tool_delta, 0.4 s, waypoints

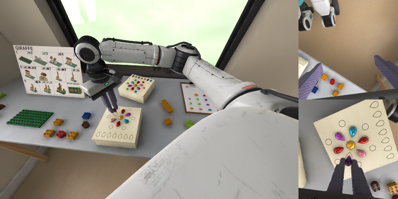R -169 363 295, 0 100 0, -59 0 -81, 16. L -396 169 -38, 0 100 0, -80 0 -61, 128. Base. Head -37 46. Camera 468, 0 72 70, 100 0 0

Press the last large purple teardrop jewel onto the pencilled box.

R499501506500500501484 L500500501 B500500500 E500500
